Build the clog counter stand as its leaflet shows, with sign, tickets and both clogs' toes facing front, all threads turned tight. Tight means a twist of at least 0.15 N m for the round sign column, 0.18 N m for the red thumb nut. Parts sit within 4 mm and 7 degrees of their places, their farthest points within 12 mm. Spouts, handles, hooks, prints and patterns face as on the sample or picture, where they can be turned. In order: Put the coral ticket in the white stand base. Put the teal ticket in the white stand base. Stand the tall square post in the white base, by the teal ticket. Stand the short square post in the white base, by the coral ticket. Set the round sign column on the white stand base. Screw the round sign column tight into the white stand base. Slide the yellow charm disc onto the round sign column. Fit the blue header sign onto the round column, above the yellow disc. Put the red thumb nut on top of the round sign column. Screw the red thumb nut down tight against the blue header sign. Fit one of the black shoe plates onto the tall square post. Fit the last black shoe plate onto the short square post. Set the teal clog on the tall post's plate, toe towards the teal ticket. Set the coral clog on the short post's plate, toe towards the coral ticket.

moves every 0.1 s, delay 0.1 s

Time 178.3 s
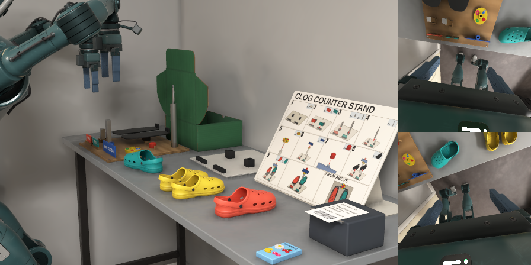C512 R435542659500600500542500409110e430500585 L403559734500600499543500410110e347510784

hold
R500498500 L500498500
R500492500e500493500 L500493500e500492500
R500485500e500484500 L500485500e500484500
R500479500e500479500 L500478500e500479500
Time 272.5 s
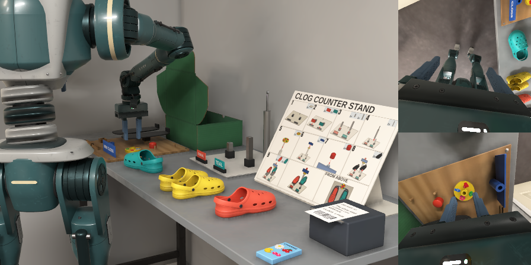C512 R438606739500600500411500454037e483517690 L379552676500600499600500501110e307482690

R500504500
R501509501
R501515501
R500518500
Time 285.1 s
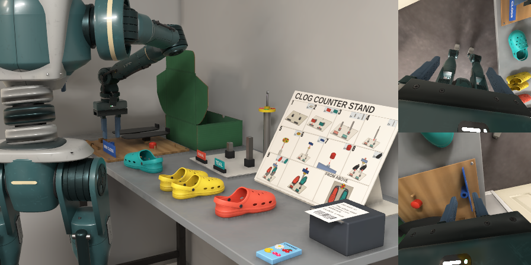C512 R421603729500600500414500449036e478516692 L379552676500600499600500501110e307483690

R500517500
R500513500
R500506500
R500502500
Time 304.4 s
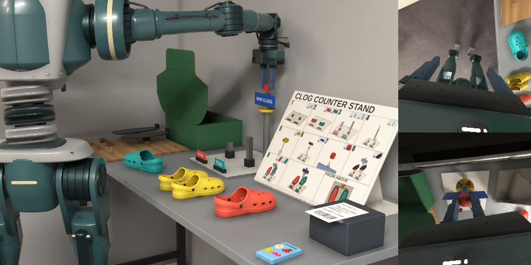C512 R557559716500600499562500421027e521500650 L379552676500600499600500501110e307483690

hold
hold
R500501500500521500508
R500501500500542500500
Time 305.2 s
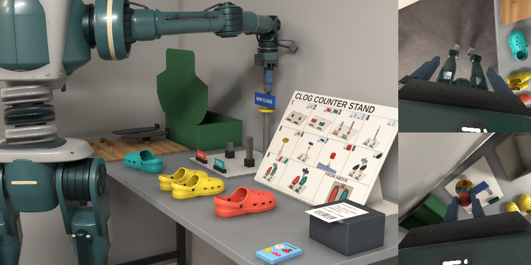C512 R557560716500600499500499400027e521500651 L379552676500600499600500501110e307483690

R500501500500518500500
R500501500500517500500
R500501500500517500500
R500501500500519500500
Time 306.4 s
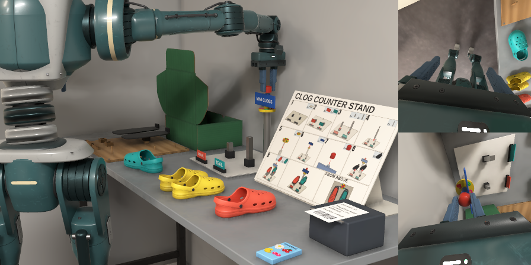C512 R557560715500600499412500453027e521500650 L379552676500600499600500501110e307483690

R500500501500487500507
R500500501500462500500
R500500500500461500500
R500500500500473500500
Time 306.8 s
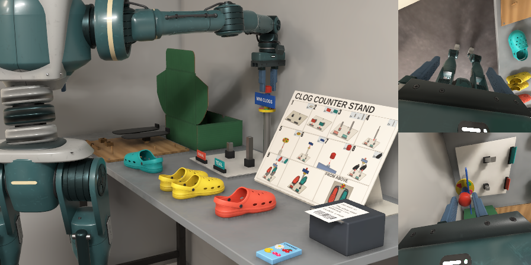C512 R557560716500600499421500438034e521500650 L379552676500600499600500501110e307483690

R500500500500480500500
R500500500500482500500
R500501500500482500500
R500501500500479500500
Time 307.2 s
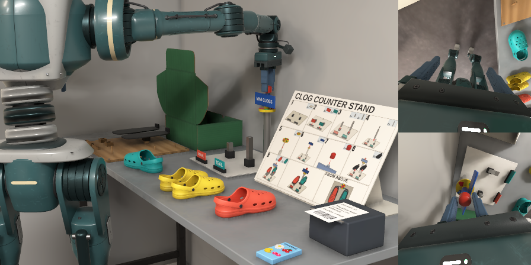C512 R557560716500600499447499415034e521500650 L379552676500600499600500501110e307483690

R500500500500466500500
R500499500500452500500
R500500500500445500500
R500500500500444500500
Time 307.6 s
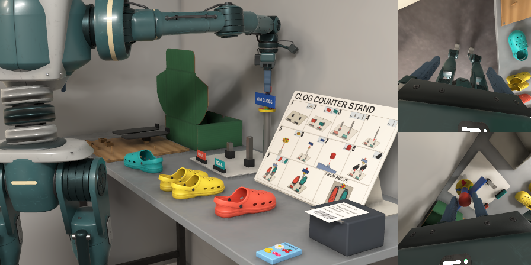C512 R557560716500600499495499400034e521500650 L379552676500600499600500501110e307483690

R500500500500443500500e499498500
R500500500500451500490
R500500500500490500500
R500500500500532500500
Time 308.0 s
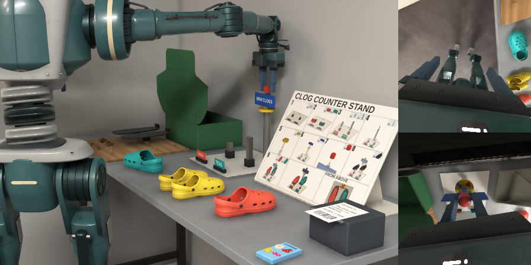C512 R557560716500600499567499426032e521500650 L379552676500600499600500501110e307483690

R500500500500552500500
R500500500500553500500
R500500500500541500500
R500500500500528500500
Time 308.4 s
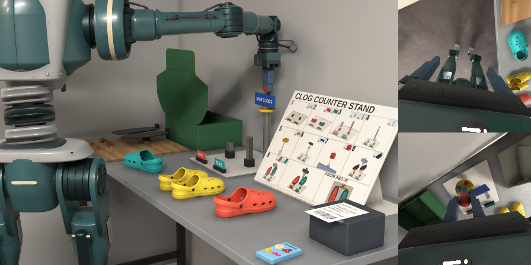C512 R557560716500600499514499401027e521500650 L379552676500600499600500501110e307483690

R500500500500521500500
R500500500500519500500
R500500500500518500500
R500500500500521500500
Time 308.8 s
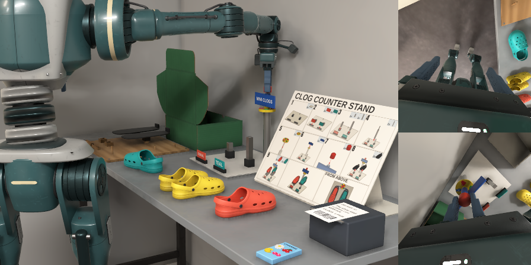C512 R557560716500600499478499402027e521501650 L379552676500600499600500501110e307483690

R500500500500534500500e499496501
R500500500500548500500
R500500500500555500500
R500500500500549500508
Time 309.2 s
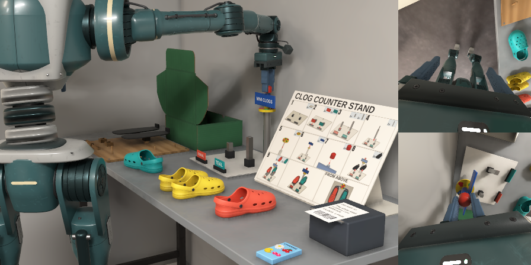C512 R557560716500600499434500425027e521500650 L379552676500600499600500501110e307483690

R500500500500510500500
R500500500500471500500
R500500500500463500500
R500500500500473500500
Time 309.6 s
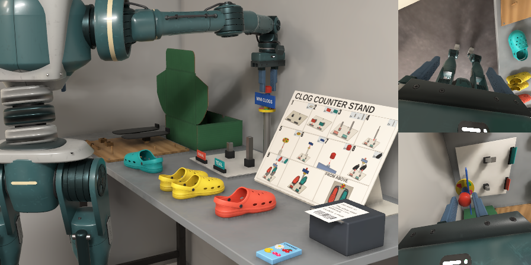C512 R557560716500600499421500439035e521500650 L379552676500600499600500501110e307483690

R500500500500479500500
R500500500500481500500
R500500500500482500500
R500501500500479500500
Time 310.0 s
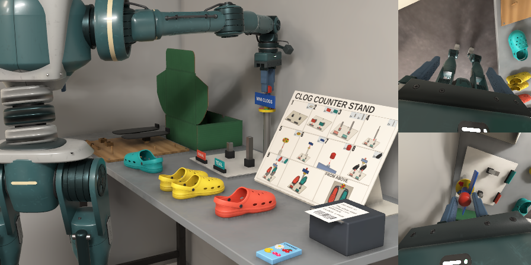C512 R557560716500600499448500415035e521500650 L379552676500600499600500501110e307483690

R500500500500466500500
R500500500500452500500
R500500500500445500500e499497501
R500500500500444500500
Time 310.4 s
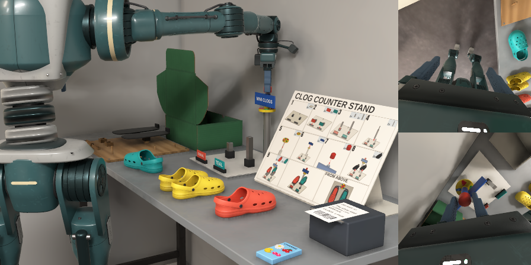C512 R557560716500600499495499400035e521501650 L379552676500600499600500501110e307483690

R500499500500444500500
R500500500500451500490
R500501500500489500500
R500500500500531500500
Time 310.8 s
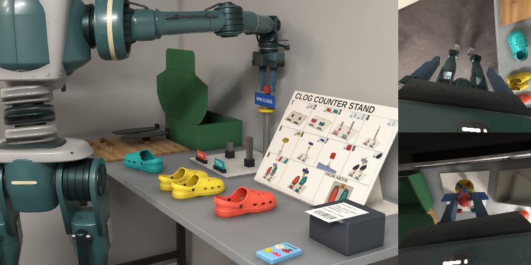C512 R557560716500600499567500426032e521500650 L379552676500600499600500501110e307483690

R500500500500553500500
R500500500500554500500
R500500500500541500500
R500500500500528500500
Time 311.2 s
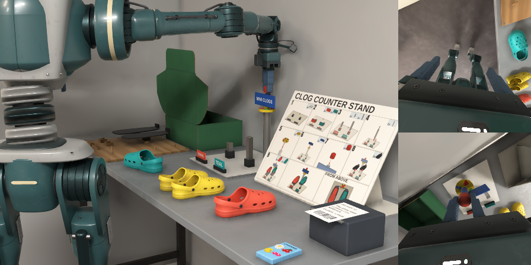C512 R557560716500600499514499401027e521500650 L379552676500600499600500501110e307483690

R500500500500521500500
R500500500500519500500
R500500500500518500500
R500500500500521500500
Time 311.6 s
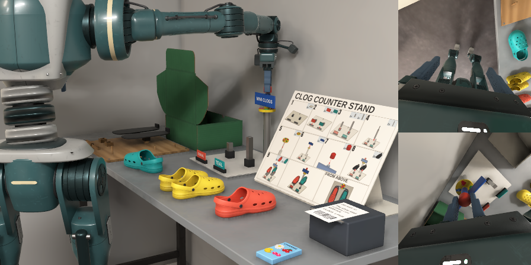C512 R557560716500600500478500402027e521501650 L379552676500600499600500501110e307483690

R500500500500534500500e500497503
R500500500499545501500
R500500500500539500500
R500500500500527500500
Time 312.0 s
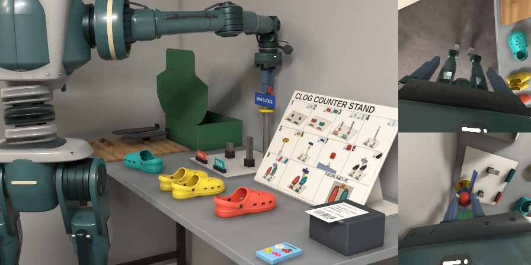C512 R557560716500600499435499424027e521500650 L379552676500600499600500501110e307483690

R500500500500521500500
R500500500500519500500
R500500500500518500500
R500500500500513500507
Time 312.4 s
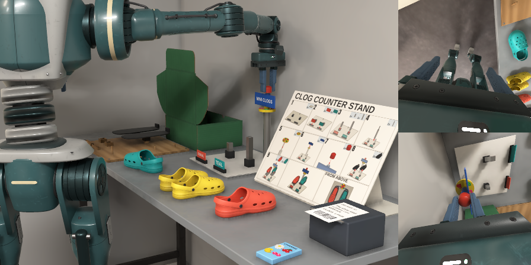C512 R557560715500600499413500451027e521500650 L379552676500600499600500501110e307483690

R500500500500488500500
R500500500500460500500
R500500500500446500500
R500500500500443500500
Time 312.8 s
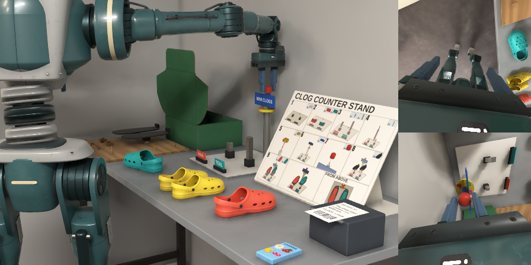C512 R557560716500600499422500437034e521500650 L379552676500600499600500501110e307483690

R500500500500443500500e499498501
R500500500500444500500
R500500501500444500500
R500501500500443500500
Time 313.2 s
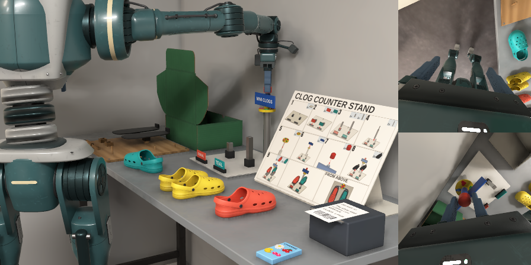C512 R557560716500600499494499400034e521500650 L379552676500600499600500501110e307483690

R500500500500443500500
R500500499500447500500
R500500500500467500500
R500500500500488500500
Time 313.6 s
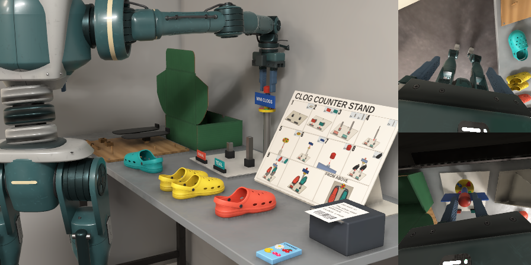C512 R557560716500600499569499428034e521501650 L379552676500600499600500501110e307483690

hold
hold
R500500500500524500491
R500500500500547500500
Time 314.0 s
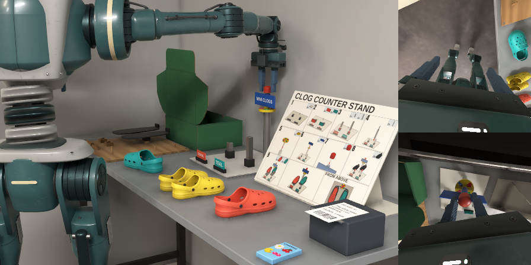C512 R557560716500600499577499436034e521501650 L379552676500600499600500501110e307483690

R500500500500556500500e499496500
R500500500500556500500
R500500500500556500500
R500500500500557500500
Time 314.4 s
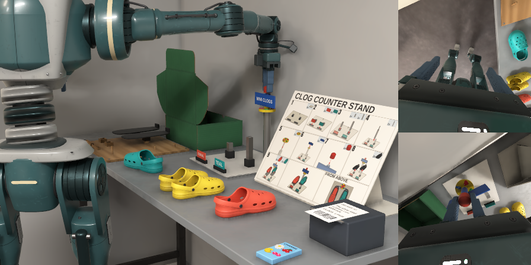C512 R557560716500600499512499401027e521500650 L379552676500600499600500501110e307483690

R500500500500557500500
R500500500500554500500
R500500500500541500500
R500500500500527500500
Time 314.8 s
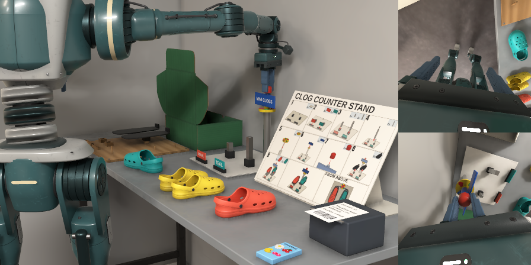C512 R557560716500600499435500424027e521500650 L379552676500600499600500501110e307483690

R500500500500520500500
R500500500500519500500
R500500500500519500500
R500500500500513500507
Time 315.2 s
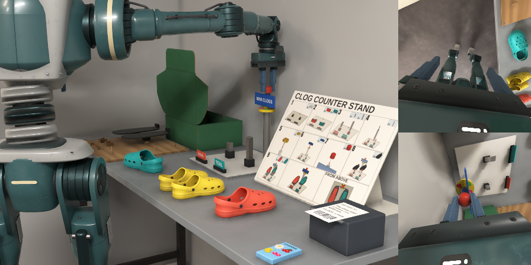C512 R557560716500600499413500451027e521500650 L379552676500600499600500501110e307483690

R500500500500487500500
R500500500500460500500
R500500500500446500500
R500500500500444500500e499497502
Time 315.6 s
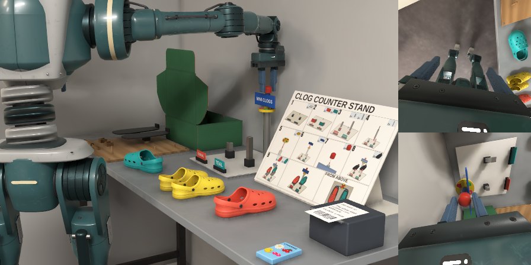C512 R557560716500600499422500437034e521500650 L379552676500600499600500501110e307483690

R500501500500444500500
R500500500500443500500
R500500500500443500500
R500500500500444500500
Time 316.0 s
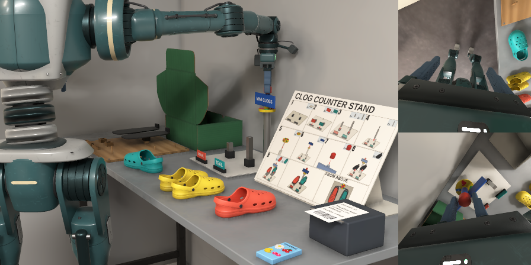C512 R557560716500600499495499400034e521500650 L379552676500600499600500501110e307483690

R500500500500444500500
R500500500500451500490
R500500500500490500500
R500500500500532500500
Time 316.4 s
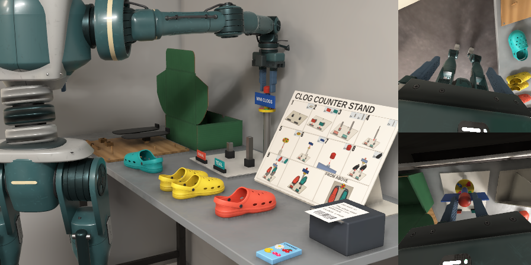C512 R557560716500600499567500426032e521501650 L379552676500600499600500501110e307483690

R500500500500552500500
R500500500500556500500e499496501
R500500500500557500500
R500500500500557500500
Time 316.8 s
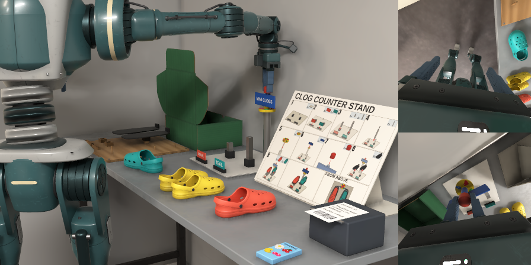C512 R557561716500600499512499401027e521500650 L379552676500600499600500501110e307483690

R500500500500557500500
R500500500500554500500
R500500500500541500500
R500500500500527501500
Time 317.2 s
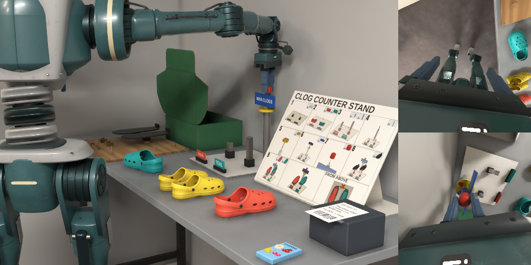C512 R557561716501600499435500424027e521500650 L379552676500600499600500501110e307483690

R500500500500520501500
R500500500500519500500
R500500500499519500500
R500500500499513500508
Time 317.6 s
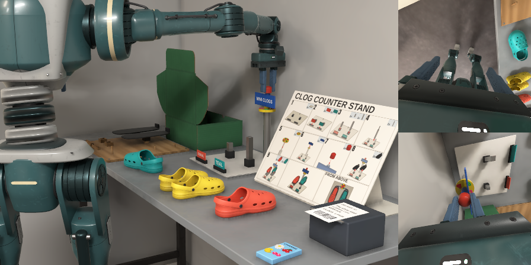C512 R557561716500600500413500451027e521500650 L379552676500600499600500501110e307483690

R500500500500487500500
R500500500500460500500
R500500500500446500500
R500500500500443500500
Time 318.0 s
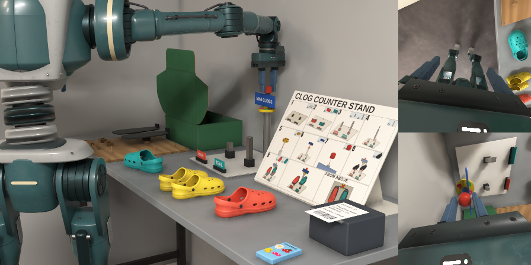C512 R557561715500600499422500437035e521500650 L379552676500600499600500501110e307483690

R500500500500443500500e499497500
R500500500500443500500
R500500500500444500500
R500501500500444500500
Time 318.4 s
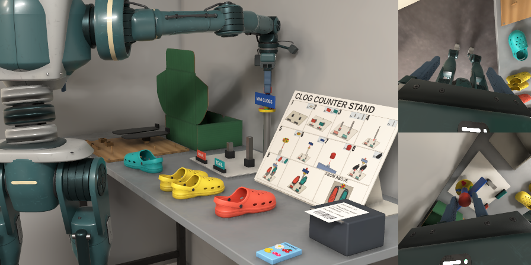C512 R557560716500600499495499400035e521500650 L379552676500600499600500501110e307483690

R500500500500443500500
R500499500500451500490
R500500500500490500500
R500500500500532500500
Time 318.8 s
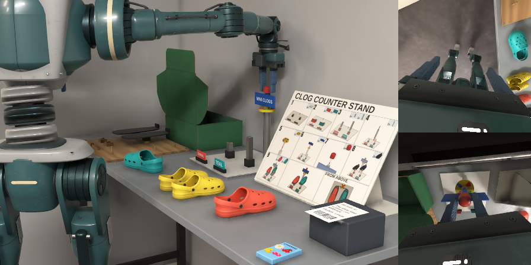C512 R557561716500600499567499426030e521501650 L379552676500600499600500501110e307483690

R500501500500552500500
R500501500500554500500
R500501500500541500500
R500501500500527500500e499496501
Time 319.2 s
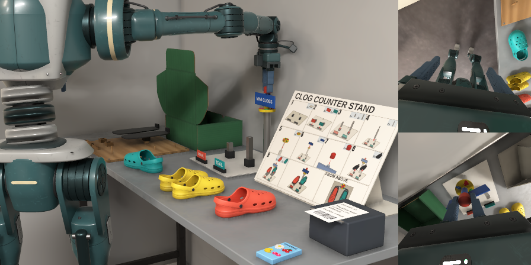C512 R557561716500600499514499401027e521501650 L379552676500600499600500501110e307483690

R500501500500520500500
R500501500500519500500
R500501500500519501500
R500501500500521501500
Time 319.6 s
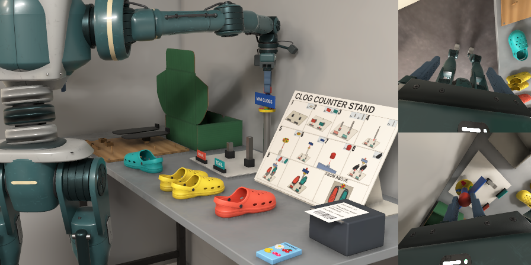C512 R557561716500600499478499402027e521500650 L379552676500600499600500501110e307483690

R500501500500534500500
R500501500500548500500
R500501500500555500500
R500501500499551500507
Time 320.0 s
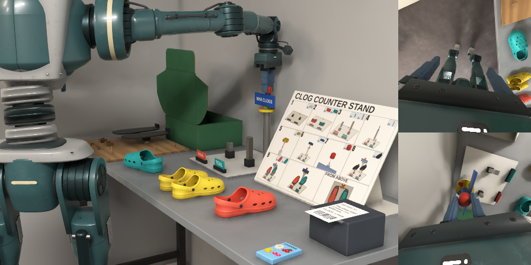C512 R557561715500600500434500425027e521500650 L379552676500600499600500501110e307483690

R500501500500526500500
R500500501500498500500
R500499500500484500500
R500500500500481500500
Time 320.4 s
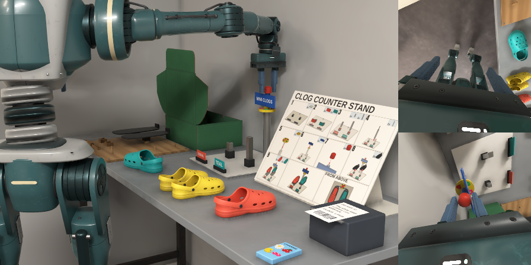C512 R557561716500600499410500456034e521500650 L379552676500600499600500501110e307483690

R500500500500481500500
R500500500500478500500
R500500500500466500500
R500500500500452500500
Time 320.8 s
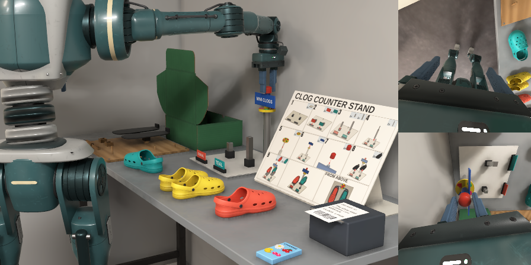C512 R557561716500600499427500432034e521500650 L379552676500600499600500501110e307483690

R501500500500445500500
R500500500500444500500e499498500
R500500500500444500500
R500500500500443500500
